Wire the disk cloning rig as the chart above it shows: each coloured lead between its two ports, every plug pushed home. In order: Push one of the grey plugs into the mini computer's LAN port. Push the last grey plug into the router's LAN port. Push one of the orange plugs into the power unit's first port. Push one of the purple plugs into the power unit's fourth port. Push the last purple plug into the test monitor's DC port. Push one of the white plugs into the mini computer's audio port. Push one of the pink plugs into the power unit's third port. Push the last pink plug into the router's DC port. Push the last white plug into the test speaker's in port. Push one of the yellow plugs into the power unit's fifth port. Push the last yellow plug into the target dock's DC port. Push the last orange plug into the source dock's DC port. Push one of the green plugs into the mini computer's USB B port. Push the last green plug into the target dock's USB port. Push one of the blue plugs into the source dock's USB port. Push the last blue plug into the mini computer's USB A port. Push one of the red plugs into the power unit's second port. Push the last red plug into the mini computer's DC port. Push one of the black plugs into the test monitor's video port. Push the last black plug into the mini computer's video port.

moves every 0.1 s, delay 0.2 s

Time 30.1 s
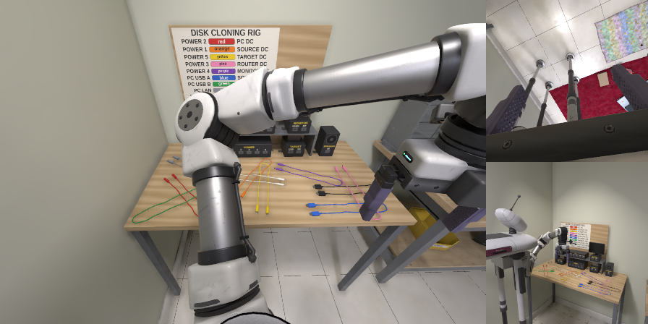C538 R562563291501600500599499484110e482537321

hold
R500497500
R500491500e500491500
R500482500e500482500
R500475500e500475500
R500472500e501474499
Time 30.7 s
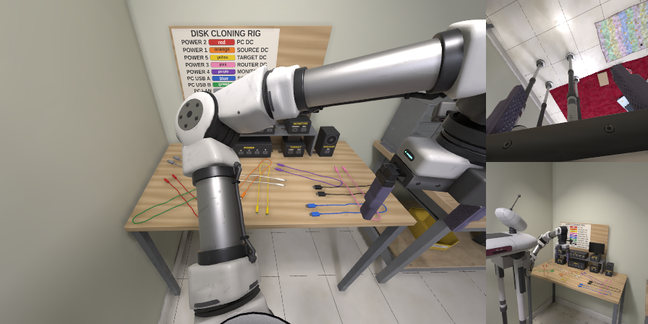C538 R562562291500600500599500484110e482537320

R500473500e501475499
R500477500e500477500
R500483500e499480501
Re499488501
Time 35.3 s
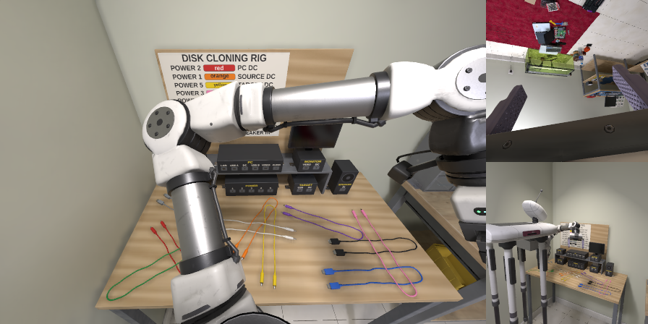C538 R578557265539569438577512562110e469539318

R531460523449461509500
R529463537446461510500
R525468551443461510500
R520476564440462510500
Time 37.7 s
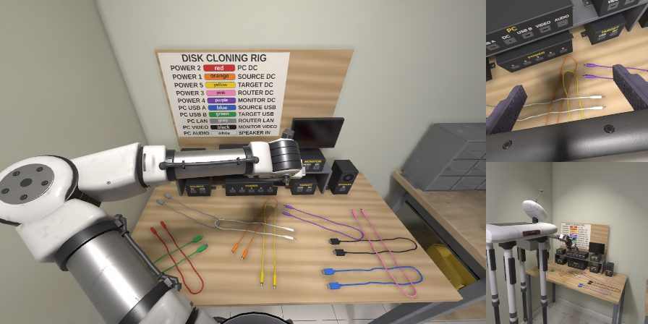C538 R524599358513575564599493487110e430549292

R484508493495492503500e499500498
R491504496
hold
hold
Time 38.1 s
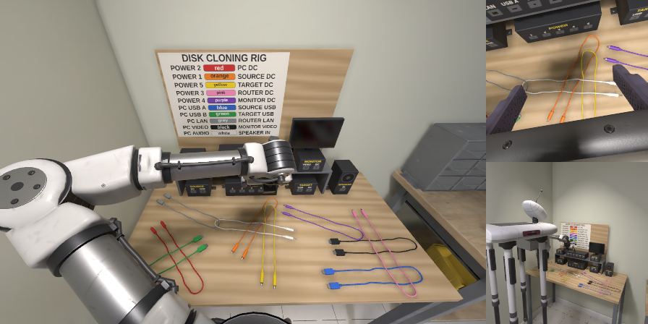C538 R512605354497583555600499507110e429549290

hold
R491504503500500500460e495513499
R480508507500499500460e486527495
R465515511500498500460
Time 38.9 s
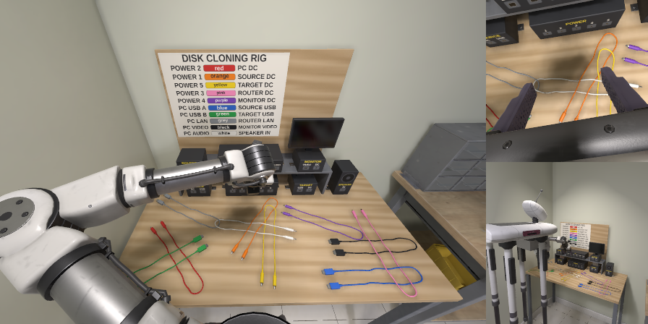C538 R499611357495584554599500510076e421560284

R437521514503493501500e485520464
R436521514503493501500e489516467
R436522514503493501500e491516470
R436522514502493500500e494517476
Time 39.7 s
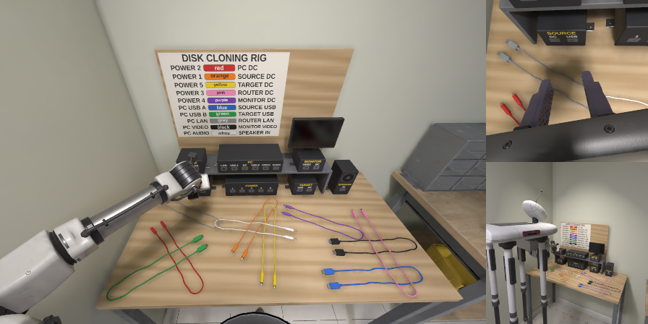C538 R449629369484581557596500527038e411575258

R441528522503493501500
R445531526502493501500e502522512
R449533530502494501500e504520521
R459534533502496501500
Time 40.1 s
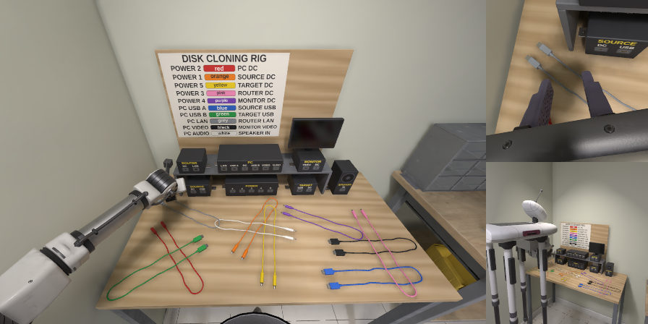C538 R424640376478578558593500536038e410583256

R470534534
R483527529501499500500
R492519521
R498509512
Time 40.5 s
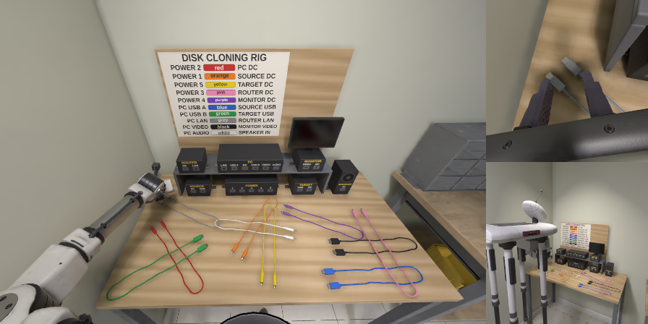C538 R407653388474577558591500541038e412591265

hold
hold
hold
hold
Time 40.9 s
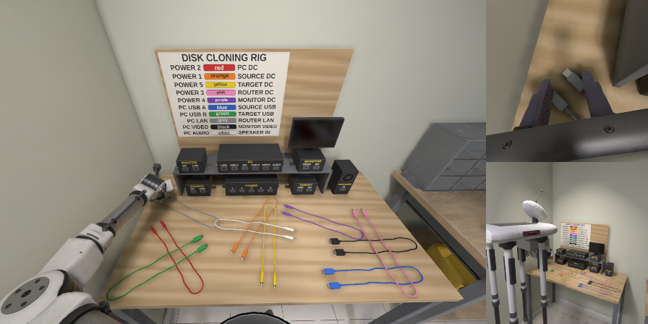C538 R404658394474577558591500541038e414595271

R503508503500497500500
R506517506500495500500e505507512
R506524506500494500500
R503523504500495500500
R501521501
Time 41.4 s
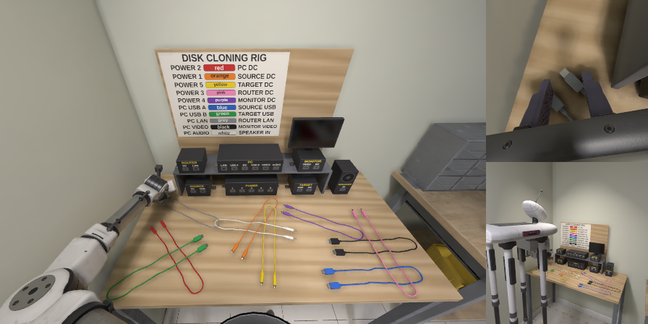C538 R405661395472577557590500544038e415597273

R501516501
R500509500
hold
hold
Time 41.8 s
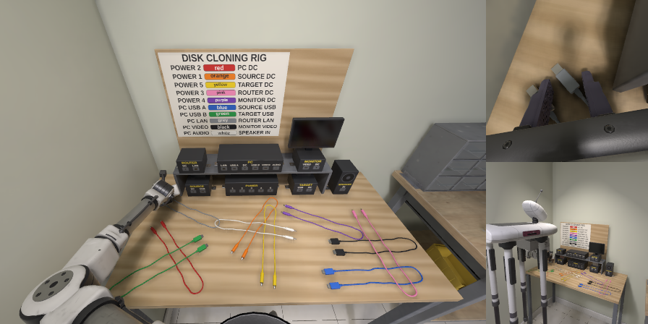C538 R406669396469577556588500548038e417601275

R500503499499499500462
hold
hold
R500502499500500499500
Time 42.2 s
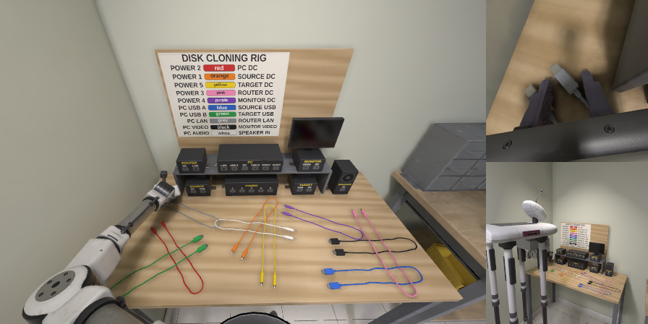C538 R406670396468576556587501548038e417602275

hold
hold
hold
hold
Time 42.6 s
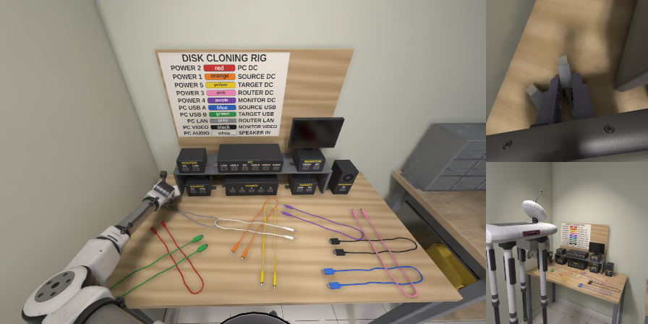C538 R406670396468576556587501549014e417602275

R502493499
R503481498
R504461496e493476494
R508448493500501500500e491468489
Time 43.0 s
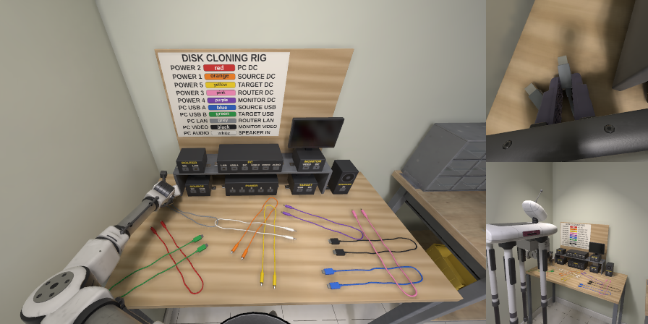C538 R407668395469577556587500549014e417602275

R515436490501503501500e491465487
R520433488501504501500e492465485
R525431487502506501500e493463484
R528432487502507501500e495464483
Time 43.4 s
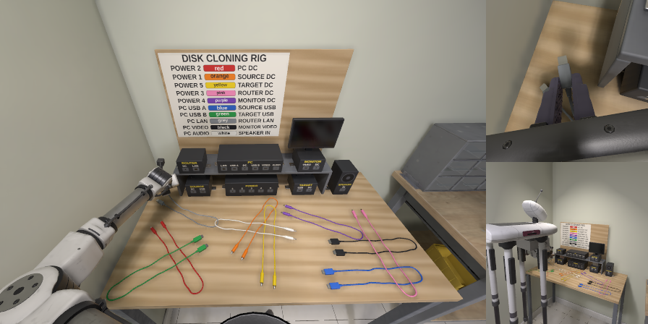C538 R411648392469576557588500547014e414592271

R532433486503508501500e497464483
R534434486503508501500e499466485
R535436486503508501500e501468487
R535435487503508501500e502469488
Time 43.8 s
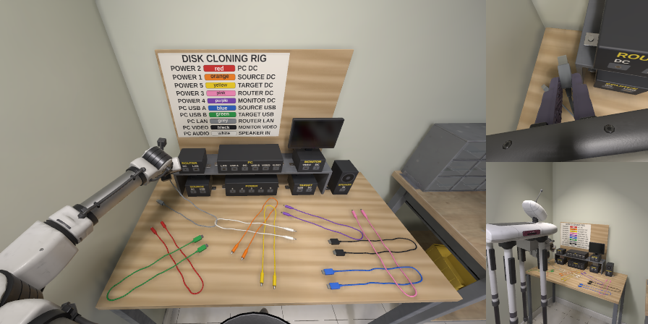C538 R420624388473574562592500540014e412577264

R536436486503509501500e503470488
R536436486503509501500e504472490
R536436487503509501500e506472493
R537435488504508501500e507472495
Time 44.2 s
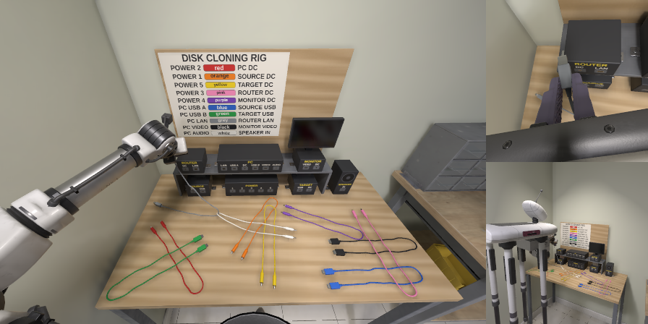C538 R436595381480570568596500528014e412564259

R536435488504508501500e508473497
R534434488504508501500e508475499
R532434488503509501500e507483505
R530433489503509500500e506490513
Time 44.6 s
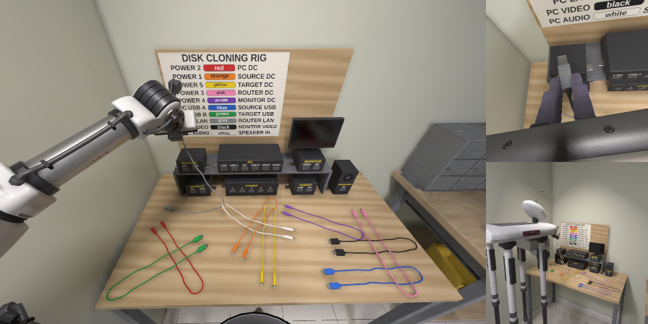C538 R450569377487567573598500517014e415553256

R528433491503508500500e508488516
R525432492503506500500e510488523
R522435493503504501500e512490530
R517442494502503500500e513492532
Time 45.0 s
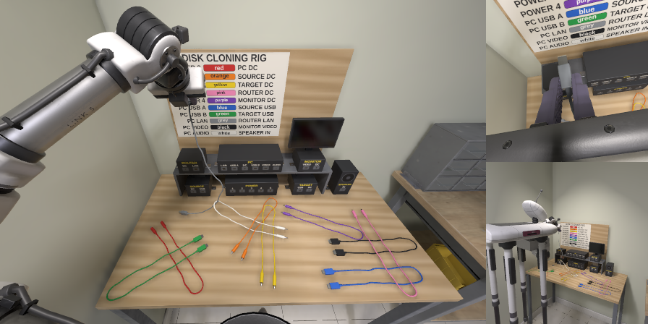C538 R462542372495563577600500506014e418547260

R511451497e514491531
R508457498e515489526
R506460498e516489525
R504462498e517486520
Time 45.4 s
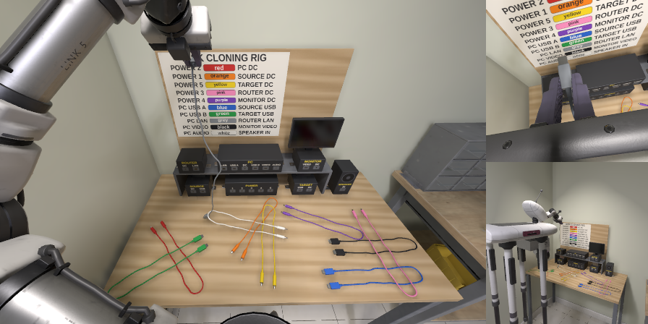C538 R468519370498562578600500503014e423543272

R503465499
R501472500e514486510
R500483500e508494507
hold
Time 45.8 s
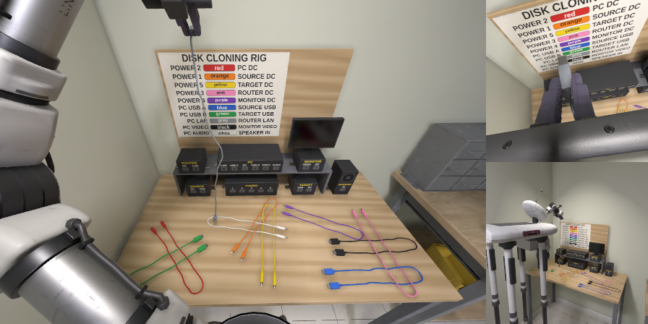C538 R469506370498562578600500503014e430537280

hold
hold
hold
hold
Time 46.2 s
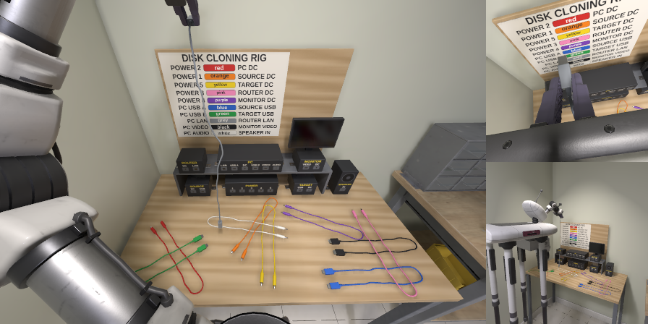C538 R469502370497562579600500503014e432536282

hold
R501500497500501500500
R501500494
R502500487
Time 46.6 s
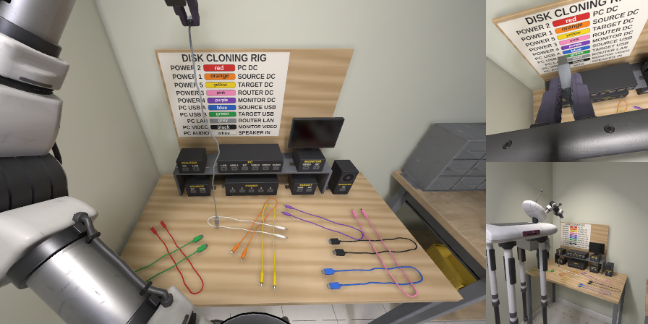C538 R469502370497562579600500503014e432536282

R503500481
R503500476e495504495
R503500474e494505494
R503501474
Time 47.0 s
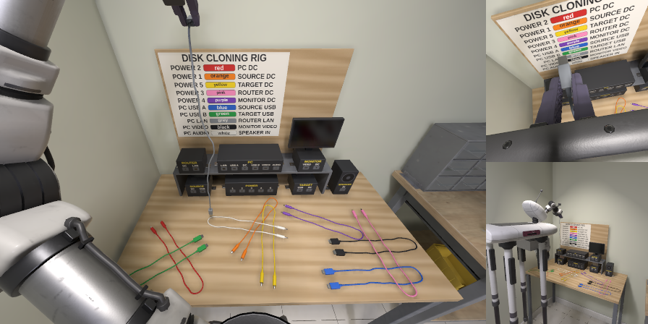C538 R470502364498562579600500502014e430536280

R504500474
R504500473
R504500473e497502496
R503501473e497503497
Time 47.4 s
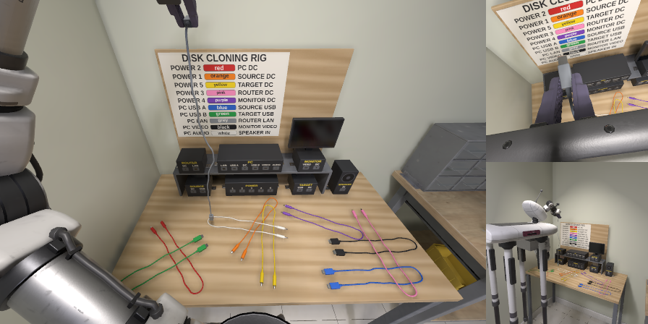C538 R472502353498561579600500502014e428538277

R503502474e496502493
R503510474e491504484
R504521473e486508473
R504538476499500500500e481514462
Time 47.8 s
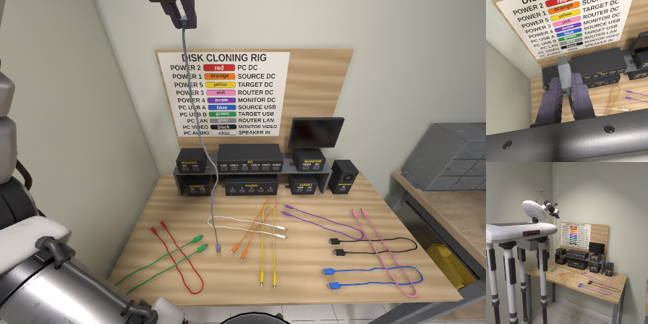C538 R473502343498561579600500502014e426539275

R503552480e479520455
R502563487498500500500e480527461
R502568494497500500500e482535477
R502570502495501500500e485538490
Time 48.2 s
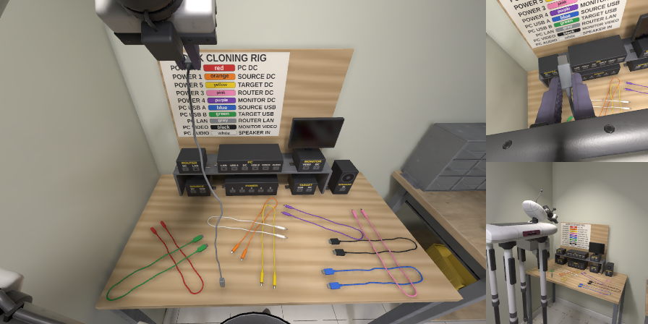C538 R474519334498561579600500503014e419544261

R501569507495501499500e488539496
R500568510495500499500
R500568512496500500500
R501568515496500500500e494538501
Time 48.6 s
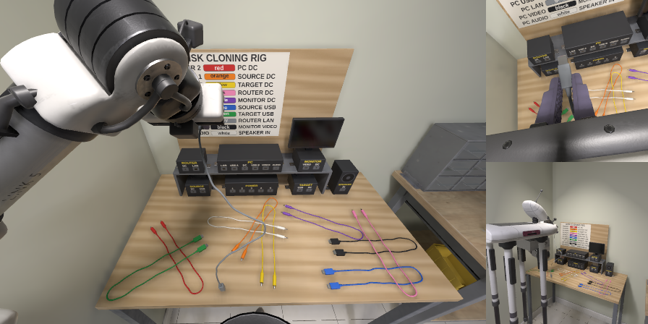C538 R475546335499566575600500502014e413559254

R502567517496500500500e496535501
R501565520496500500500e498533503
R501564523496500500500e499533509
R500562528496499500500
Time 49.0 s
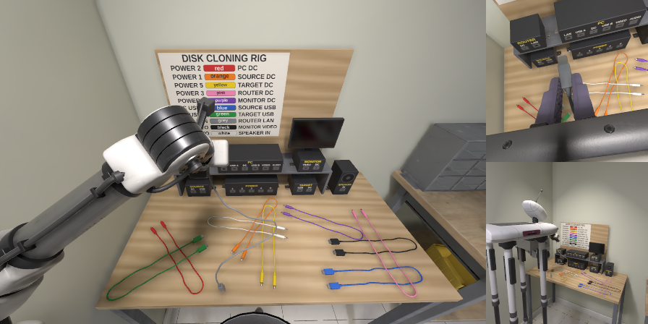C538 R476574341498570572600500502014e410575255

R500560532496499500500e505539520
R500558537496500500500e507537522
R500556542497500500500e508532522
R499551547e509524523
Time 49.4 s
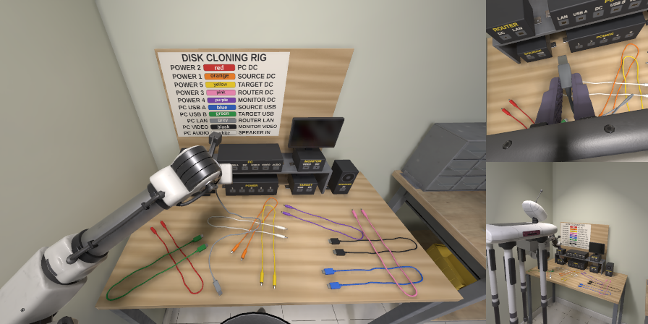C538 R476599352499574568600500502014e411589260

R499545552e511520527
R498536553e512515529
R498528551e513511530
R498518541e510506524
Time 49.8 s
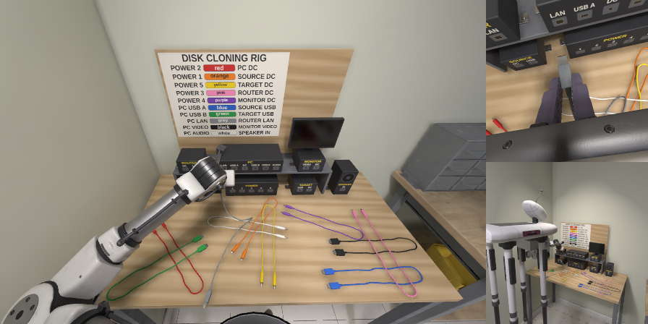C538 R477619371499575566600500502014e415600269

R498510529e508501518
R497503516
hold
R499500501
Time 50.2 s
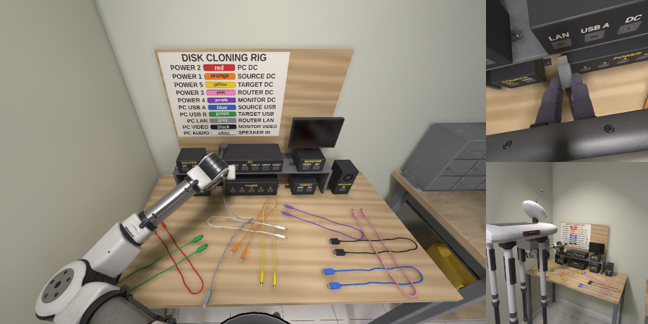C538 R476626385498575566600501502014e419603279

hold
hold
R501502505
R503504509
R503504511
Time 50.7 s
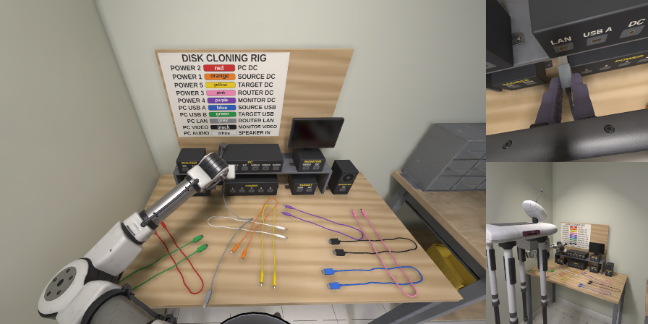C538 R476626386498575566600501502014e419603280

R501502510
R499500509
R499500509
R500500510
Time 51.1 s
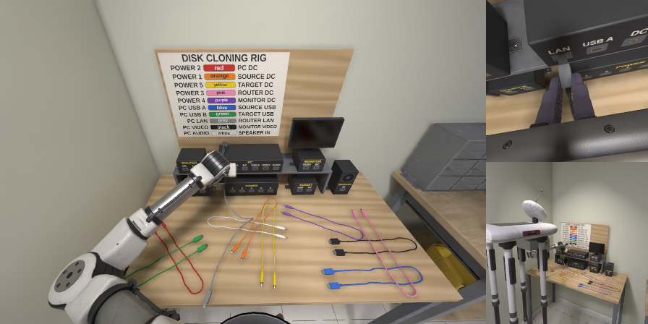C538 R477628390498575566600501502014e421603283

R499500511
R499500512
R499500514
hold
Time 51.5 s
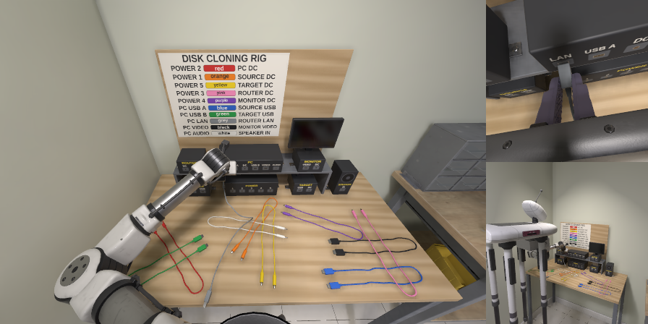C538 R477628393498576565600501502014e422603286

hold
hold
R499500505
R499500500503500500512e498499496
